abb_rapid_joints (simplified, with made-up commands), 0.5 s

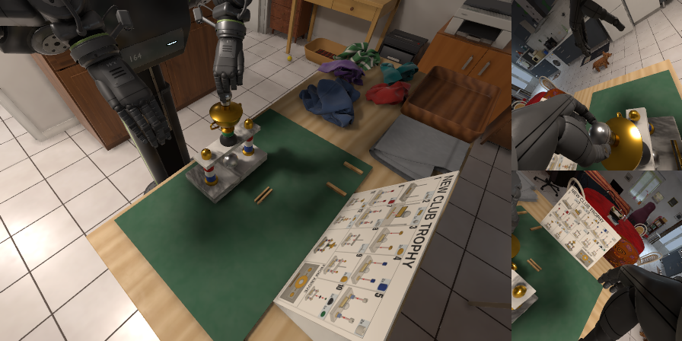R joints 147 61 -128 138 85 -69 72, 403 -197 354, -7 -2 -100, 100 4 -7, 81, tips 13 -13 102, 18 92 103, 3 92 104, -11 92 101, -23 89 85. L joints 129 33 -118 128 86 -39 46, 402 4 318, -1 3 -100, -59 80 3, 14, tips 12 -23 104, 12 -62 105, 5 -38 53, -8 -36 47, -18 -35 43. Torso joints 777. Base. Camera 777 -321 657, -39 47 -79, 74 67 3
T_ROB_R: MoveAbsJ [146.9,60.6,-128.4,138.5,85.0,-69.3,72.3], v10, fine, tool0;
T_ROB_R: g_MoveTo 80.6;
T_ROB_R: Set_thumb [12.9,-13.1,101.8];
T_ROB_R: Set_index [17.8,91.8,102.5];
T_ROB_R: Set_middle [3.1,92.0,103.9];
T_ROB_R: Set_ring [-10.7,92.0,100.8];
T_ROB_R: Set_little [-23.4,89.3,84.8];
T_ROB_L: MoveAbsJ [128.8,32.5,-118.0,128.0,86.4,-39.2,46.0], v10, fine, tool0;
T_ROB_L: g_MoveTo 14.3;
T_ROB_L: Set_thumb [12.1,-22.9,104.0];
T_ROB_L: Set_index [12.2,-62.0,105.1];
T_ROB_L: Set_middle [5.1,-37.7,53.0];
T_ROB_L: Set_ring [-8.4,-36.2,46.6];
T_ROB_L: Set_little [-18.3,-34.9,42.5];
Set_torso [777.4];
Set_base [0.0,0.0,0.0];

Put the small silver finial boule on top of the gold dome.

T_ROB_R: MoveAbsJ [146.9,60.5,-128.4,138.3,85.2,-69.3,72.1], v10, fine, tool0;
T_ROB_R: Set_thumb [12.9,-13.8,101.3];
T_ROB_R: Set_index [17.8,91.9,102.3];
T_ROB_R: Set_middle [3.2,92.2,104.3];
T_ROB_R: Set_ring [-10.6,92.2,100.7];
T_ROB_R: Set_little [-23.8,89.5,84.2];
T_ROB_L: MoveAbsJ [101.0,30.2,-93.4,101.0,130.8,-69.7,-59.9], v300, fine, tool0;
T_ROB_L: g_MoveTo 0.5;
T_ROB_L: Set_thumb [14.3,-41.7,98.2];
T_ROB_L: Set_index [15.2,-41.0,100.1];
T_ROB_L: Set_ring [-8.5,-35.9,46.8];
T_ROB_L: Set_little [-17.8,-34.1,43.3];
Set_base [-0.1,0.1,0.0];
